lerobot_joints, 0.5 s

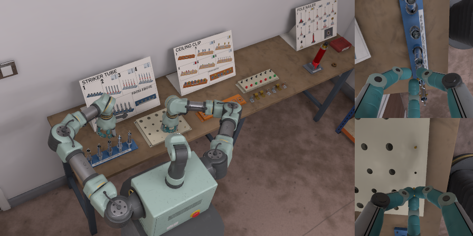R joints 71 54 -83 108 103 -99 -66, 483 -289 69, 9 0 -100, -86 50 -8, 0, tips 0 -8 147, 8 4 146, -6 3 147. L joints 100 15 -105 86 -107 93 -118, 531 39 172, 0 0 -100, -93 -37 0, 10, tips 0 13 147, 11 -6 146, -11 -6 147. Torso joints 364. Base. Camera -476 455 1687, 48 -40 -78, -52 -85 11
{"right_j1.pos": 71.4, "right_j2.pos": 53.6, "right_j3.pos": -83.1, "right_j4.pos": 107.6, "right_j5.pos": 102.9, "right_j6.pos": -99.0, "right_j7.pos": -65.6, "right_grip.pos": 0, "right_thumb_x.pos": 0.0, "right_thumb_y.pos": -7.7, "right_thumb_z.pos": 146.6, "right_index_x.pos": 8.1, "right_index_y.pos": 4.3, "right_index_z.pos": 146.5, "right_middle_x.pos": -6.3, "right_middle_y.pos": 3.4, "right_middle_z.pos": 146.6, "left_j1.pos": 99.8, "left_j2.pos": 15.0, "left_j3.pos": -105.3, "left_j4.pos": 85.6, "left_j5.pos": -107.4, "left_j6.pos": 93.3, "left_j7.pos": -117.8, "left_grip.pos": 7, "left_thumb_x.pos": 0.0, "left_thumb_y.pos": 13.0, "left_thumb_z.pos": 146.9, "left_index_x.pos": 11.1, "left_index_y.pos": -6.5, "left_index_z.pos": 146.4, "left_middle_x.pos": -10.9, "left_middle_y.pos": -6.4, "left_middle_z.pos": 146.5, "t1.pos": 364.4, "forward.pos": 0.0, "left.pos": 0.0, "turn_left.pos": 0.0}

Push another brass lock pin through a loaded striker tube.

{"right_j1.pos": 66.6, "right_j2.pos": 46.7, "right_j3.pos": -86.1, "right_j4.pos": 128.9, "right_j5.pos": 73.3, "right_j6.pos": -103.6, "right_j7.pos": -34.9, "right_grip.pos": 0, "right_thumb_x.pos": 0.0, "right_thumb_y.pos": -3.6, "right_thumb_z.pos": 144.6, "right_index_x.pos": 2.4, "right_index_y.pos": 1.0, "right_index_z.pos": 143.3, "right_middle_x.pos": -1.4, "right_middle_y.pos": 0.7, "right_middle_z.pos": 143.8, "left_j1.pos": 99.8, "left_j2.pos": 15.0, "left_j3.pos": -105.4, "left_j4.pos": 85.5, "left_j5.pos": -107.4, "left_j6.pos": 93.3, "left_j7.pos": -117.9, "left_grip.pos": 7, "left_thumb_x.pos": 0.0, "left_thumb_y.pos": 13.2, "left_thumb_z.pos": 146.0, "left_index_x.pos": 11.3, "left_index_y.pos": -6.7, "left_index_z.pos": 146.6, "left_middle_x.pos": -11.1, "left_middle_y.pos": -6.6, "left_middle_z.pos": 146.7, "t1.pos": 364.4, "forward.pos": 0.0, "left.pos": 0.0, "turn_left.pos": 0.0}
